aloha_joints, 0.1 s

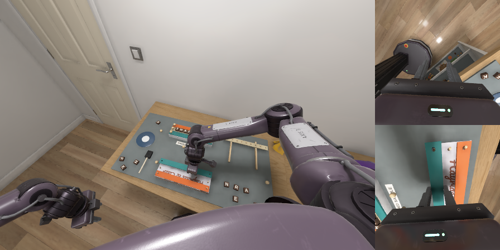R joints 70 33 -107 100 -65 -21 95, 380 -118 877, 0 0 -100, -86 51 0, 30. L joints 60 82 -98 120 -59 -22 39, 293 336 910, -1 1 -100, 99 10 -1, 47. Torso joints 870. Base. Head -14 50. Camera 130 -17 1576, 62 -16 -77, -25 -97 0
[1.049, 1.425, -1.713, 2.102, -1.024, -0.385, 0.680, 0.43, 1.222, 0.583, -1.864, 1.750, -1.135, -0.372, 1.659, 0.27, 0.870, 0.000, 0.000, 0.000, -0.250, 0.873]

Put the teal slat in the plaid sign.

[1.049, 1.425, -1.713, 2.102, -1.024, -0.385, 0.680, 0.43, 1.220, 0.578, -1.864, 1.741, -1.132, -0.372, 1.656, 0.00, 0.870, 0.000, 0.000, 0.000, -0.250, 0.873]
